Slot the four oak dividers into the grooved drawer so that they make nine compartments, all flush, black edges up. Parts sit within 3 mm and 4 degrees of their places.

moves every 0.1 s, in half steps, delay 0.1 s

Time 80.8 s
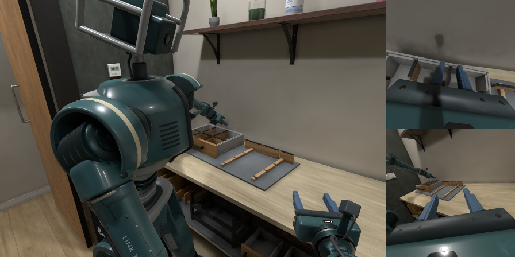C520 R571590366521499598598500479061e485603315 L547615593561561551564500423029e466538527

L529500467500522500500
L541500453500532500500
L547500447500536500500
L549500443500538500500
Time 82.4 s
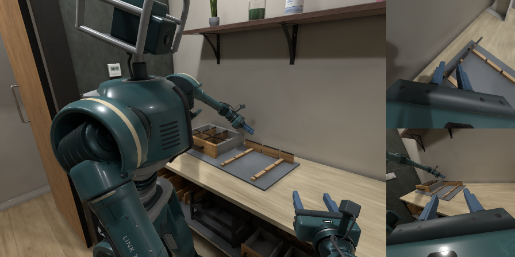C520 R571590367521499598598500479061e485603315 L586616546573559467459500409029e492542530

L544498443500540500500
L544500443500540500500e585498484
L543506444500538500500e592498477
L539514446500536500500e595508470
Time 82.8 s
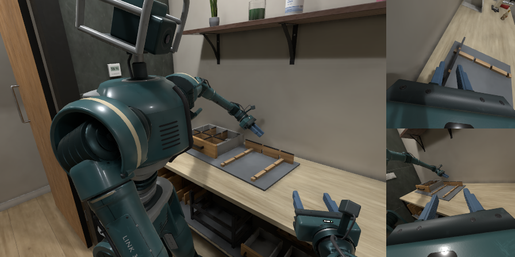C520 R571590367521499598598500478061e485603315 L595616535563559449437500422029e509542527

L534522452500532500500e588520463
L525528468499522498500e566528465
L513530480499514498500e542532473
L505522492
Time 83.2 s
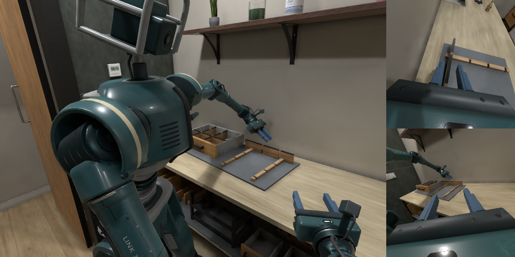C520 R571590367521499598598500479061e485603315 L600621527553558438424500435029e524548521

L502510499
hold
hold
hold
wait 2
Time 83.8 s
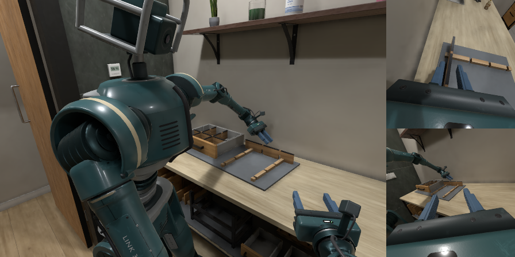C520 R571590367521499598598500479061e485603315 L601623527553558438424500435029e525549520

L499518498503500501500
L501534497
L501542497
L500538500
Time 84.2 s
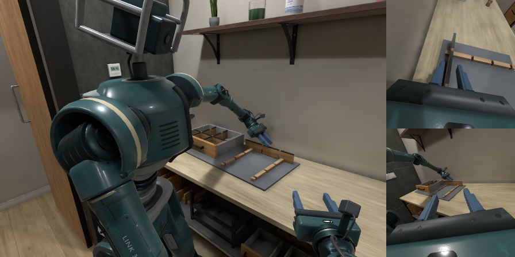C520 R571590367521499598598500479061e485603315 L601629527552559439424500435029e527553518

L500528500
L500518500
hold
hold
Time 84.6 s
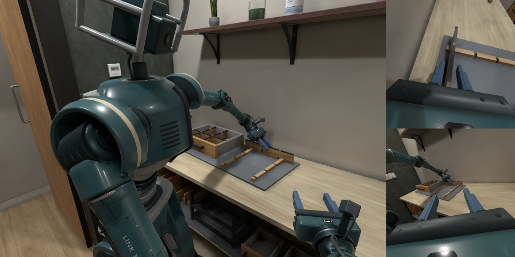C520 R571590367521499598598500479061e485603315 L600633527552559439424500435029e529558515

hold
L500500500500500500472
hold
hold
hold
